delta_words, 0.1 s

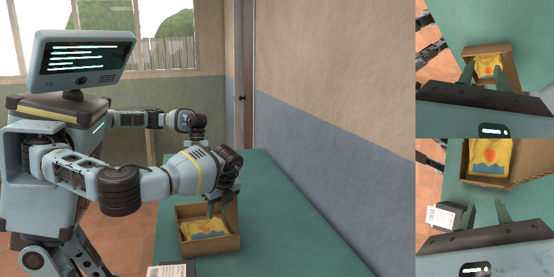R 12 494 899, -15 94 31, 84 -4 53, 43. L -63 496 1291, -2 94 -34, 98 -4 -17, 43. Base. Camera 693, -1 27 96, 100 3 0

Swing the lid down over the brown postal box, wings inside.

R right 27 up 10 away 1 tipnear 1 ccw 8 tipright 2 open 4 L right 24 up 11 away 8 tipaway 2 cw 8 tipright 1 open 4
